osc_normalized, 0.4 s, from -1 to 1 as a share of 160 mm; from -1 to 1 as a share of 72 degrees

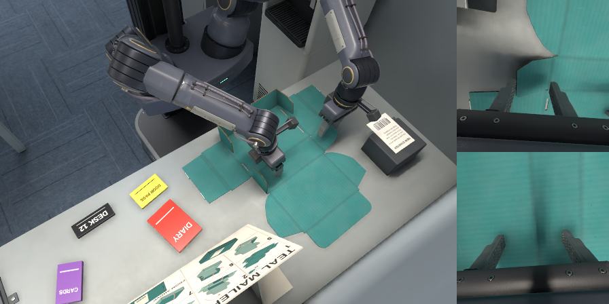R 545 -49 776, 0 21 -98, 100 1 0, 88. L 577 153 806, 0 -14 -99, 2 -99 14, 52. Base. Camera 856 -425 1689, -39 29 -88, 59 81 1

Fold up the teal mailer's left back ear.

[0.000, 0.000, 0.000, 0.000, 0.000, 0.000, -0.61, 0.004, -0.231, 0.203, -0.152, 0.000, 0.006, 0.09, 0.000, 0.000, 0.000]
